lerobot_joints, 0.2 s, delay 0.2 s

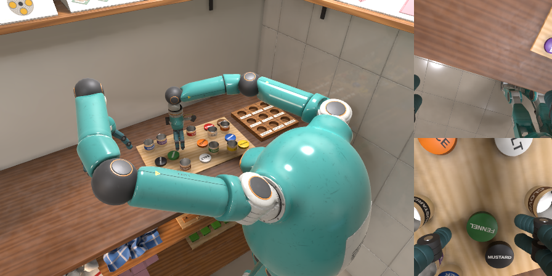R joints 102 19 -91 51 -74 80 85, 553 7 99, 0 0 -100, -82 57 0, 67, tips 0 -42 145, 12 41 146, -12 42 147. L joints 119 82 -97 86 -66 97 -63, 458 366 313, 0 0 -100, 0 -100 0, 126, tips 0 75 145, 12 -74 147, -12 -74 147. Torso joints 487. Base. Camera -226 634 938, 53 -55 -64, -73 -69 -1
{"right_j1.pos": 102.4, "right_j2.pos": 19.4, "right_j3.pos": -90.7, "right_j4.pos": 50.8, "right_j5.pos": -74.2, "right_j6.pos": 80.4, "right_j7.pos": 85.1, "right_grip.pos": 53, "right_thumb_x.pos": 0.0, "right_thumb_y.pos": -42.4, "right_thumb_z.pos": 145.4, "right_index_x.pos": 11.5, "right_index_y.pos": 40.9, "right_index_z.pos": 146.4, "right_middle_x.pos": -11.5, "right_middle_y.pos": 41.6, "right_middle_z.pos": 147.0, "left_j1.pos": 119.4, "left_j2.pos": 81.9, "left_j3.pos": -96.5, "left_j4.pos": 86.1, "left_j5.pos": -65.5, "left_j6.pos": 97.2, "left_j7.pos": -62.9, "left_grip.pos": 100, "left_thumb_x.pos": 0.0, "left_thumb_y.pos": 75.1, "left_thumb_z.pos": 145.4, "left_index_x.pos": 11.5, "left_index_y.pos": -74.1, "left_index_z.pos": 146.5, "left_middle_x.pos": -11.5, "left_middle_y.pos": -74.1, "left_middle_z.pos": 146.5, "t1.pos": 486.7, "forward.pos": 0.0, "left.pos": 0.0, "turn_left.pos": 0.0}

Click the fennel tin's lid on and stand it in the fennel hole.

{"right_j1.pos": 102.5, "right_j2.pos": 19.7, "right_j3.pos": -90.7, "right_j4.pos": 51.3, "right_j5.pos": -74.2, "right_j6.pos": 80.4, "right_j7.pos": 85.4, "right_grip.pos": 53, "right_thumb_x.pos": 0.0, "right_thumb_y.pos": -43.1, "right_thumb_z.pos": 145.4, "right_index_x.pos": 11.5, "right_index_y.pos": 41.1, "right_index_z.pos": 146.4, "right_middle_x.pos": -11.5, "right_middle_y.pos": 42.1, "right_middle_z.pos": 147.3, "left_j1.pos": 119.5, "left_j2.pos": 82.0, "left_j3.pos": -96.5, "left_j4.pos": 86.3, "left_j5.pos": -65.5, "left_j6.pos": 97.3, "left_j7.pos": -62.7, "left_grip.pos": 100, "left_thumb_x.pos": 0.0, "left_thumb_y.pos": 75.1, "left_thumb_z.pos": 145.4, "left_index_x.pos": 11.5, "left_index_y.pos": -74.1, "left_index_z.pos": 146.5, "left_middle_x.pos": -11.5, "left_middle_y.pos": -74.1, "left_middle_z.pos": 146.5, "t1.pos": 486.6, "forward.pos": 19.0, "left.pos": 19.0, "turn_left.pos": 0.1}
